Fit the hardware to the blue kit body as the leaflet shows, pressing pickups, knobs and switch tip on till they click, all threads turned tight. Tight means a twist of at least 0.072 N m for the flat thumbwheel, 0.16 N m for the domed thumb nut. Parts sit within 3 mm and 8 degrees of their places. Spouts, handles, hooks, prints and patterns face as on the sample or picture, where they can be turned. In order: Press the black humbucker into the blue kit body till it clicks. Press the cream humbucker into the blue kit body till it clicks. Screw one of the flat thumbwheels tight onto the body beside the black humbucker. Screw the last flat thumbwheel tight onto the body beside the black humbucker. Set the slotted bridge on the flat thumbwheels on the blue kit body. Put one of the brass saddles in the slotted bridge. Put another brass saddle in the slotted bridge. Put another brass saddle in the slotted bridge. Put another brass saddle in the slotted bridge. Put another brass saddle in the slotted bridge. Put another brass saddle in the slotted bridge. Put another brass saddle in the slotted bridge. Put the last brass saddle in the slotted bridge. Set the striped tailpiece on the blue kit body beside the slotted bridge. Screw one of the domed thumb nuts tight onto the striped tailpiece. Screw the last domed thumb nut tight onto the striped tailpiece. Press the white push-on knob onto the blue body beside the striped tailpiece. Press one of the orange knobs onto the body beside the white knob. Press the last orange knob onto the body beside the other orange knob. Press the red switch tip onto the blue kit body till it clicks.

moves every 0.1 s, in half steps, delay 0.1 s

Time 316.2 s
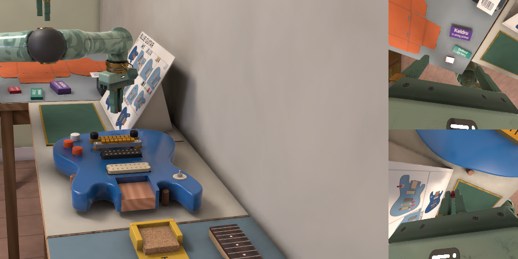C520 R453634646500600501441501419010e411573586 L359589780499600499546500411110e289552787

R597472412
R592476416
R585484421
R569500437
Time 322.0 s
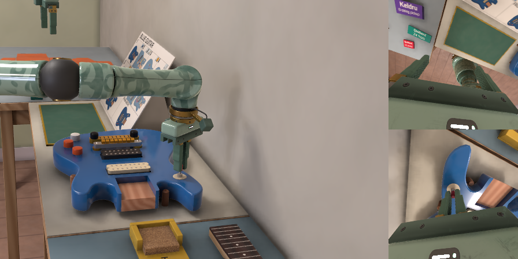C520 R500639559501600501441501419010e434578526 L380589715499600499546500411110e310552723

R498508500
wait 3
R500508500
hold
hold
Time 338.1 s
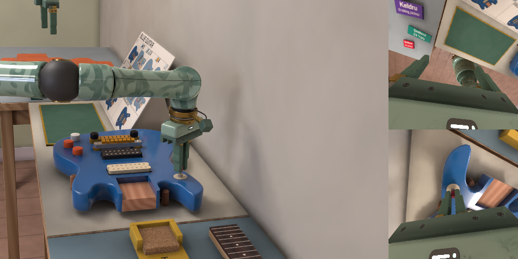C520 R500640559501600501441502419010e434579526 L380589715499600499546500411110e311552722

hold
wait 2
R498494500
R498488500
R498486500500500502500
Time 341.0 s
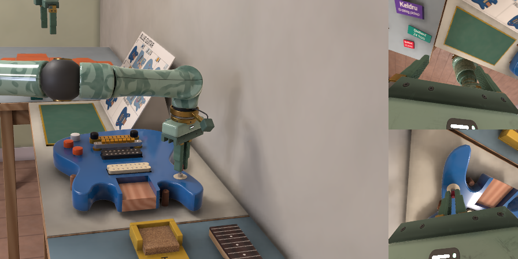C520 R500639559500600501441501419010e435579527 L380589715499600499546500411110e310552722

hold
R500510498
R500514498
R500516498
R500520498
R500522498
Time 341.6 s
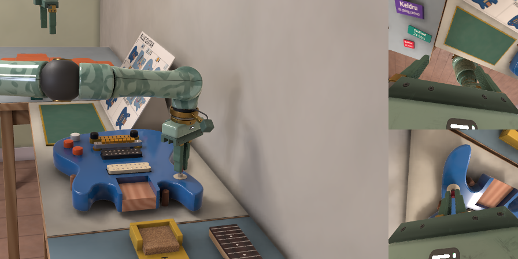C520 R500640559500600501441501419010e435579527 L380589715499600499546499411110e310552723

R500522500
R500524500
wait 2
R500524498
R500528498
R500530498
R500532500
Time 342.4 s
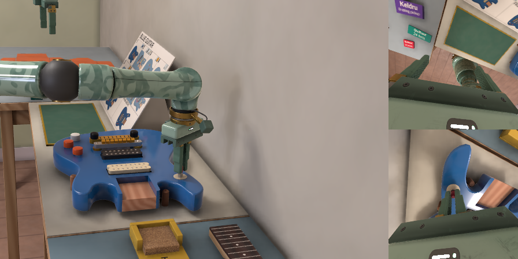C520 R500640559501600501441502419010e435580527 L379589715500600499546499411110e310552723

hold
hold
R500516500
R500504498
R500500500
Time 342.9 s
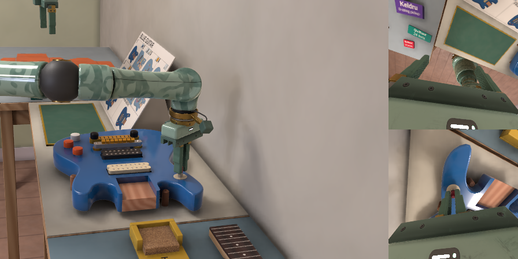C520 R500640559501600501441501419010e435580527 L379589715500600499546499411110e310552723

hold
R500500500
hold
hold
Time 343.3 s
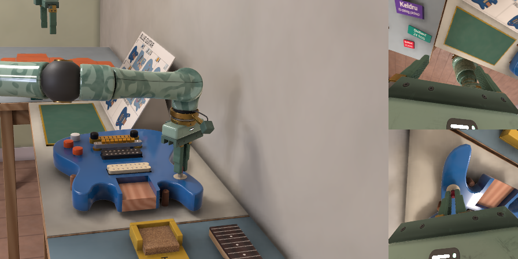C520 R500640559500600501441501419010e435579527 L380589715499600499546500411110e310552722

R500506500
R500512500
R500520498
R500526498
R500532498
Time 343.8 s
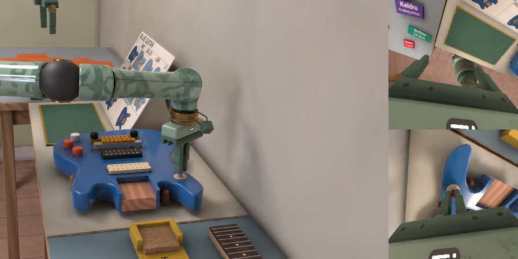C520 R500640559501600501441502419010e435580527 L379589715500600499546499411110e310552722

R500538498
R500544498
R500548496
hold
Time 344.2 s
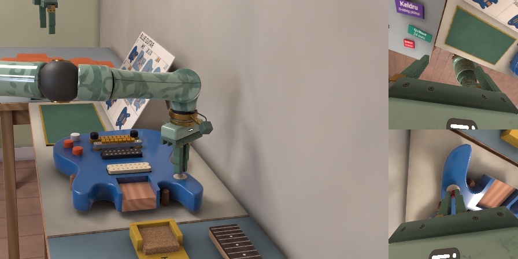C520 R500641559501600502441502419010e435580527 L379589715500600499546499411110e310552723

hold
hold
R500528498
R500516498
R500508498
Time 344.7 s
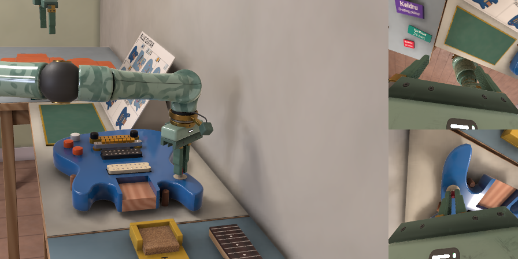C520 R500641559501600501441502419010e435580527 L379589715500600499546499411110e310552723

R500500500
R500498500
R500496500
hold
hold
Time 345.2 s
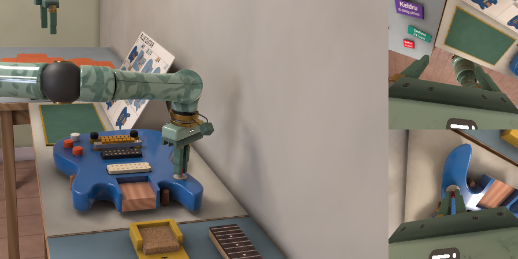C520 R500641559500600501441501419010e435580527 L380589715499600499546500411110e310552722

R500496500500500500510
R500498500500500500509
hold
hold
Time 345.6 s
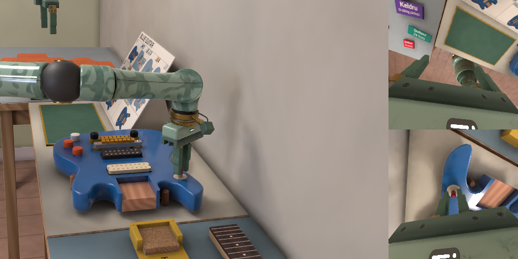C520 R501641559500600501441501419019e435580527 L380589715499600499546500411110e310552722

hold
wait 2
R498490500
R498476500
R498456498
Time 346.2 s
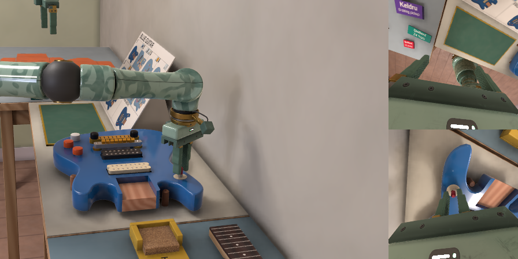C520 R500640559500600501441501419019e435580527 L380589715499600499546500411110e310552722

R494442499
R488426499
R480420498
R478430498
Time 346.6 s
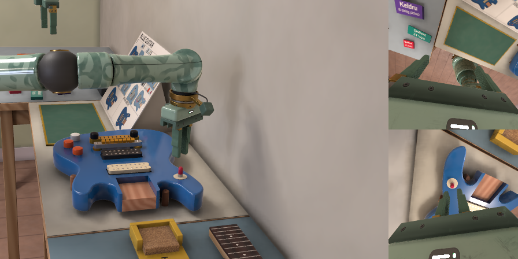C520 R499627559500600501441501419019e434574526 L380589715499600499546500411110e310552722

R480446498
R488466499
R492480499
hold
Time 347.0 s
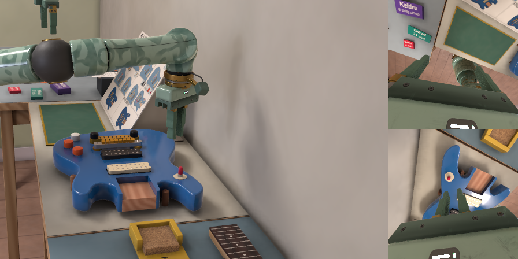C520 R496617558500600501441501419019e432568523 L380589715499600499546500411110e310552722

R498496500
hold
hold
hold
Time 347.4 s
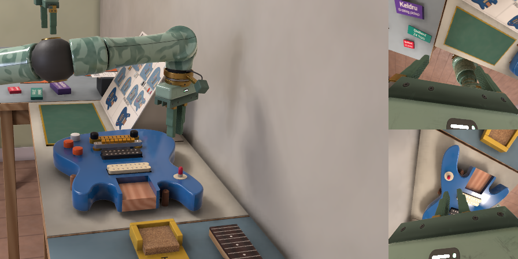C520 R495616558500600501441501419019e432567523 L380589715499600499546500411110e310552722

hold
hold
hold
hold
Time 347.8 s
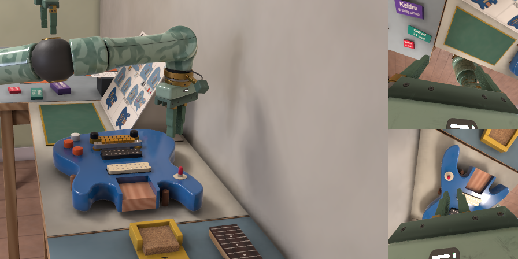C520 R495616558500600501441501419019e432567523 L380589715499600499546500411110e310552722

done
